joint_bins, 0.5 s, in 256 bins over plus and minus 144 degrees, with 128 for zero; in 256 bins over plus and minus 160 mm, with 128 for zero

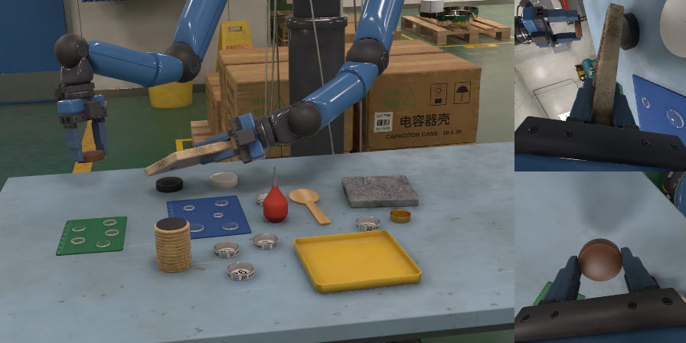R joints 39 27 84 10 -108 -92, 507 -509 880, 14 11 -98, -83 55 -6, 59. L joints -29 29 55 75 -53 -20, 562 -247 895, 13 -95 -28, 36 30 -88, 23. Torso joints 667. Base. Camera 2040 -30 1372, -94 -7 -33, -6 100 -3

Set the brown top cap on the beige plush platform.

121 122 142 138 126 130 132 128 128 128 128 128 128 0 128 128 128 128
